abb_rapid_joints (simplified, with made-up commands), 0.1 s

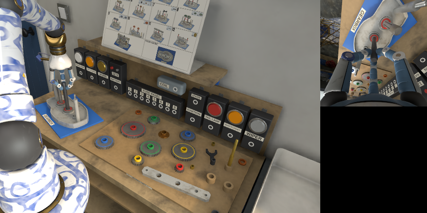R joints -56 40 -22 83 16 60 38, 453 355 154, 0 -1 -100, 99 -12 0, 12, tips 0 -13 146, 13 7 146, -11 6 146. Torso joints 581. Base. Camera -122 -467 685, 72 43 -55, 54 -84 7
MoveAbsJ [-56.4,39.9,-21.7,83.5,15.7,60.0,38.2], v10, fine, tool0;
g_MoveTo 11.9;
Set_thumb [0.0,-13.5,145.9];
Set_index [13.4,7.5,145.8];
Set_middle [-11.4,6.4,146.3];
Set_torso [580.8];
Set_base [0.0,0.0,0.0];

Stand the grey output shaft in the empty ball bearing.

MoveAbsJ [-56.4,39.7,-21.8,83.3,15.7,60.3,38.3], v10, fine, tool0;
g_MoveTo 13.8;
Set_thumb [0.0,-13.8,145.9];
Set_index [14.4,8.5,145.8];
Set_middle [-12.4,7.4,146.3];
Set_base [0.0,-0.2,0.0];
